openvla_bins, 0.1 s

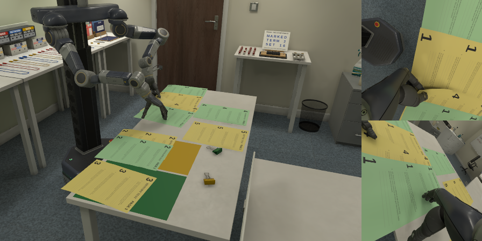R -149 -21 1599, -13 93 36, 94 0 34, 96, tips 15 -12 123, 21 106 124, 4 106 126, -12 107 122, -28 104 102. L -140 -148 1840, 51 73 -45, 28 -64 -72, 0, tips 15 -37 126, 17 -50 125, 6 -43 69, -10 -40 62, -21 -40 55. Base. Camera 1490, 3 -89 -45

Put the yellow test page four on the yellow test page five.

128 128 128 128 128 128 255 128 128 128 128 128 128 128 128 128 128 128 128 128 128 128 129 121 126 128 128 128 0 128 128 128 128 128 128 128 128 127 128 128 127 128 128 128 128 128 128
